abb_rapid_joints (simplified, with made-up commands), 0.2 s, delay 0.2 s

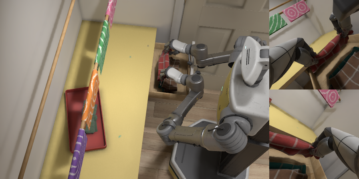R joints -25 39 -16 122 -36 -39 72, 456 -402 784, 51 -12 -85, 83 -19 52, 2, tips 16 36 136, 23 55 136, 7 55 136, -12 52 131. L joints 45 -1 -99 94 -27 -94 99, 432 -228 785, 50 -15 -85, -82 23 -52, 0, tips 17 -41 135, 24 -57 137, 7 -58 137, -12 -54 132. Torso joints 701. Base. Camera 349 768 2441, 12 -46 -88, -97 -26 0
T_ROB_R: MoveAbsJ [-25.1,38.5,-16.1,121.9,-35.7,-38.7,71.9], v10, fine, tool0;
T_ROB_R: g_MoveTo 2.5;
T_ROB_R: Set_thumb [16.1,36.4,135.6];
T_ROB_R: Set_index [23.5,54.7,135.8];
T_ROB_R: Set_middle [6.6,55.5,135.5];
T_ROB_R: Set_ring [-11.5,51.6,130.9];
T_ROB_L: MoveAbsJ [44.6,-1.3,-99.3,94.1,-26.9,-93.5,98.9], v10, fine, tool0;
T_ROB_L: g_MoveTo 0.5;
T_ROB_L: Set_thumb [16.8,-40.7,135.3];
T_ROB_L: Set_index [24.0,-56.9,136.5];
T_ROB_L: Set_middle [7.3,-57.9,136.8];
T_ROB_L: Set_ring [-11.8,-53.9,132.0];
Set_torso [700.7];
Set_base [0.0,0.0,0.0];

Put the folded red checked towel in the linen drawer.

T_ROB_R: MoveAbsJ [-24.8,38.9,-17.3,120.6,-33.8,-39.8,71.1], v60, fine, tool0;
T_ROB_R: g_MoveTo 0.0;
T_ROB_R: Set_thumb [20.1,71.4,120.6];
T_ROB_R: Set_index [20.5,35.6,127.7];
T_ROB_R: Set_middle [5.8,46.4,130.5];
T_ROB_R: Set_ring [-11.3,48.1,129.2];
T_ROB_L: MoveAbsJ [43.2,-1.8,-99.2,92.5,-25.1,-92.1,98.9], v60, fine, tool0;
T_ROB_L: g_MoveTo 0.0;
T_ROB_L: Set_thumb [20.8,-73.6,120.3];
T_ROB_L: Set_index [20.8,-37.1,128.0];
T_ROB_L: Set_middle [5.7,-46.9,131.3];
T_ROB_L: Set_ring [-11.7,-51.6,131.0];
Set_base [0.1,0.0,0.0];
